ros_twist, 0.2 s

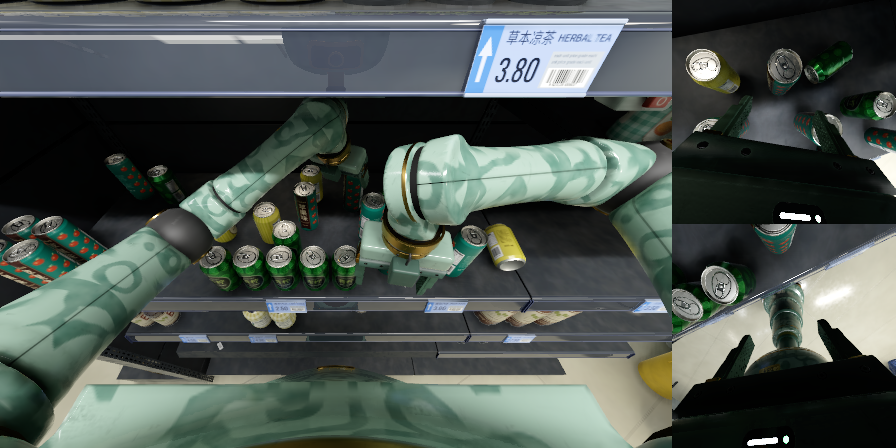R 254 -90 177, 0 0 -100, -18 -98 0, 89. L 528 -26 177, 44 -23 -87, -46 -89 1, 85. Base. Head 0 50. Camera 88 0 524, 64 0 -77, 0 -100 0

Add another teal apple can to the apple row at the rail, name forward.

right_twist: {linear: {x: 0.000, y: 0.000, z: 0.000}, angular: {x: 0.00, y: 0.00, z: 0.00}}
right_gripper: {position: 0.089}
left_twist: {linear: {x: 0.192, y: -0.070, z: 0.000}, angular: {x: -0.12, y: -0.24, z: 0.13}}
left_gripper: {position: 0.084}
cmd_vel: {linear: {x: 0.000, y: 0.000}, angular: {z: 0.00}}
head: {pan: 0.00, tilt: 0.00}
